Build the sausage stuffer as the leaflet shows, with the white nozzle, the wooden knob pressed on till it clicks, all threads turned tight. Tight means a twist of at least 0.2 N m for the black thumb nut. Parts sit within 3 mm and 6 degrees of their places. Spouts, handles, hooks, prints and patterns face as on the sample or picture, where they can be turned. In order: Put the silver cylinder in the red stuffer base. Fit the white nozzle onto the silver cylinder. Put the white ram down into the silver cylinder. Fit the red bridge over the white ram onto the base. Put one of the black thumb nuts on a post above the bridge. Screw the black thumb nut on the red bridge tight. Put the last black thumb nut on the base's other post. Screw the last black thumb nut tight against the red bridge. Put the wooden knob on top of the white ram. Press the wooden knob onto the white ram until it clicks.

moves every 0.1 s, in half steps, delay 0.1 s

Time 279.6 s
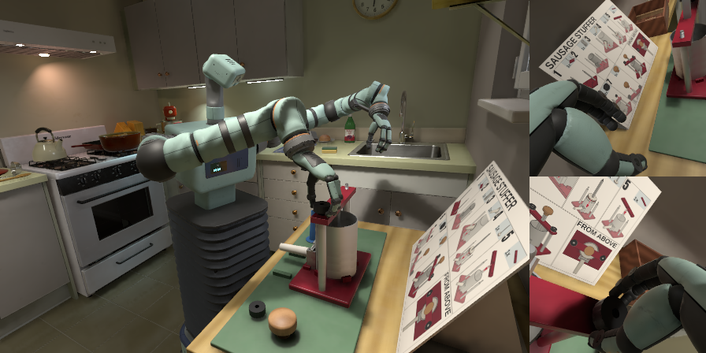C516 R526556384500600499571500429039t513513605i518565605m503565605e436535400 L585547477467594491474500596039t513487604i518435606m504435605e573522572

R496498498500396500500
R497498501503396499500
R497498501503398499500
R497498501500398500500t500503500i500497500m500497500
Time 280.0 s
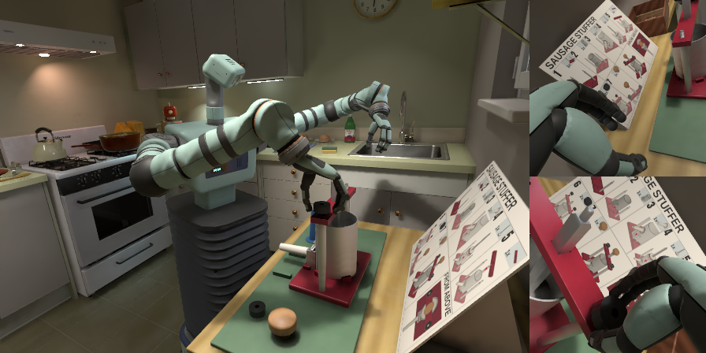C516 R525556384500600500600500500039t513513605i518565605m503565605e439540401 L585547477467594491474500596039t513487604i518435606m504435605e573522571

R498496504498402499500t500505500i500495500m500495500
R498496504500412500500t500505500i500495500m500495500
R497496503500450500500i500498500m500499500
R496498505498496499500t500508498i499496499m500499499
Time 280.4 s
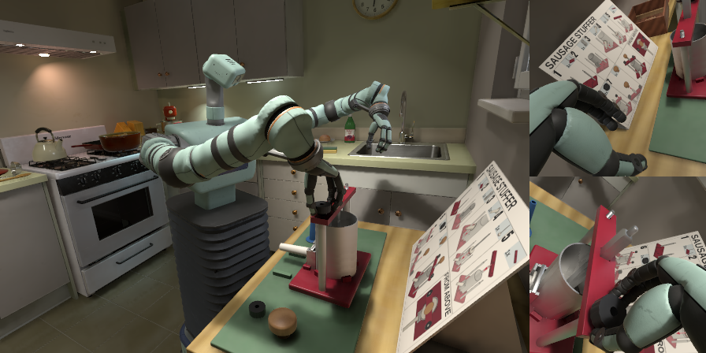C516 R526556384500600501578499563032t513516605i518560605m503561605e454533409 L585547477467594491474500596039t513487604i518435606m504435605e573522571

R495498502497546501500t501516496i499492498m500497499
R496498500499586502500t501520495i499490498m500495499
R496498500500602500500
R497496503499604497500t502519495i500488497m500496499
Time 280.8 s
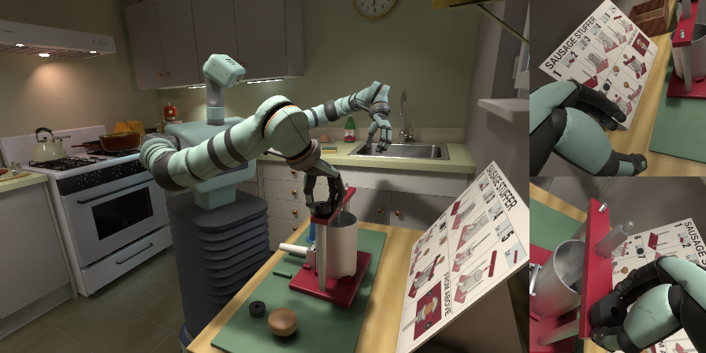C516 R525557384499600500597501525027t512519604i517559605m503558604e439539401 L585547476467594491474500596039t513487604i518435606m504435605e573522572

R500496504501602498500t502516496i500489497
R501498503501602498500t502513497i500491498m500497499
R499498502500604500500t503511498i500493499m500498500
R499496502500604500500t503509499i500495499m500499500
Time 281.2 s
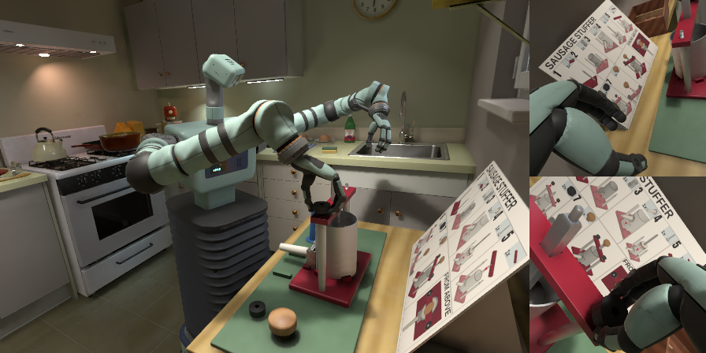C516 R525557384500600500586500449027t511519604i518559605m503558604e435533400 L585547477467594491474500596039t513487604i518435606m504435605e573522571

R500496500500604500500t503507499i499496499m501500500
R500498500500604500500t503506499
R499498502500604500500t503505499i500498500
R499496502499604502500
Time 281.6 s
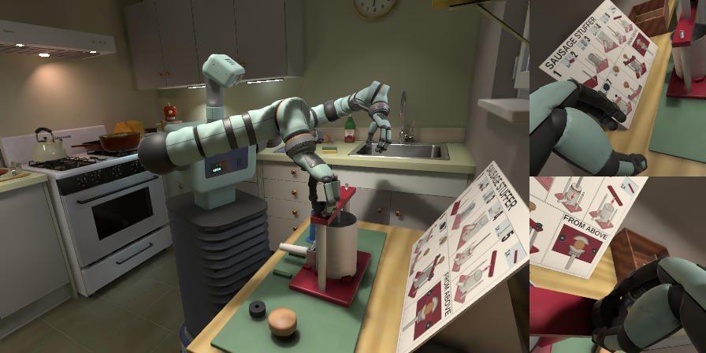C516 R525557384501600500524500403029t512518604i517559605m504559605e447524406 L585547477467594491474500596039t513487604i518435606m504435605e573522571

R498496499499600502500t503508499i500495499
R497496501499592502500t503511498i500493498m500498499
R497494501499558502500
R497494501500522500500i500494499
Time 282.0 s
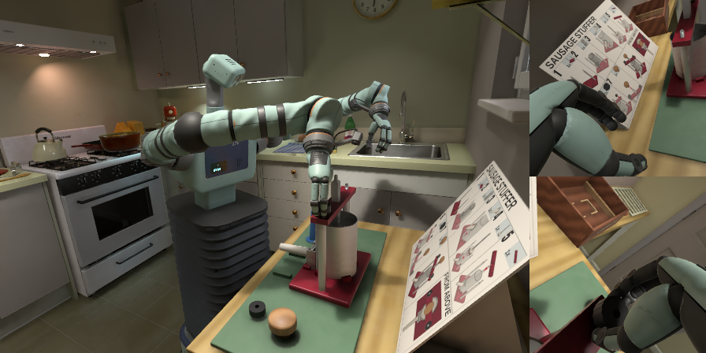C516 R525557384500600500456500410028t512518604i518559605m504559605e462518417 L586547477467594491474500596039t513487604i518435606m504435605e573522571

R496494500500504500500
Rt504511498i500493498
Rt503509499i500494499
R496494500501494503500t501503500i500498500m500499500
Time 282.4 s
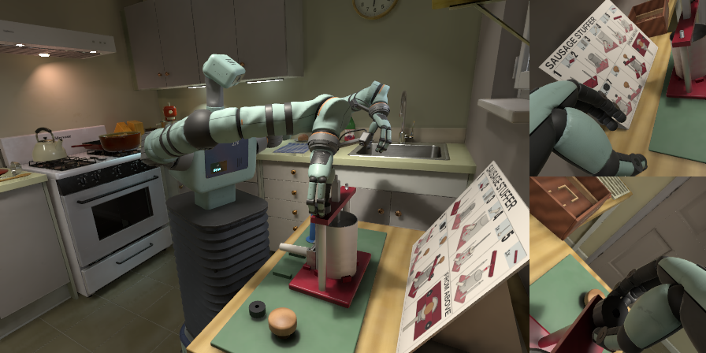C516 R525557384501600500452500412028t512518604i518559605m504559604e462518418 L585547477467594491474500596039t513487604i518435606m504435605e573522571

R493494501501484503500t500499500i500501500m500501500
R495496502502450501500i500502500m500502500
R496498500502416501500t499499500i500502500m500503500
R494496499500400500500t499498500i500502500m500503500
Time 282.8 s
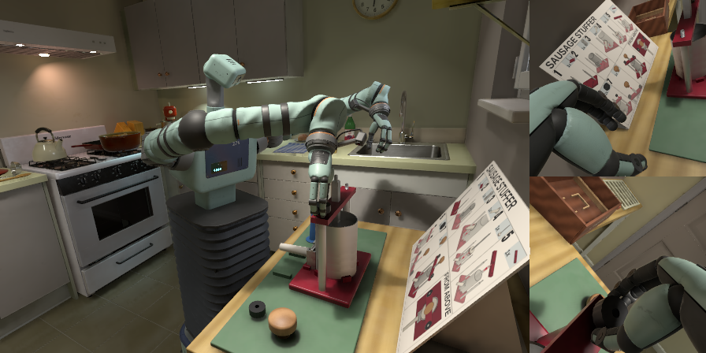C516 R525557384500600500478500403031t512517605i518561605m504560605e453520410 L586547477467594491474500596039t513487604i518435606m504435605e573522571

R495496502501396498500t499497500i500503500m500503500
R497496503503396499500t499497500
R499496502502394501500t500498500i500502500
R498498499500394500500t501499500m500501501
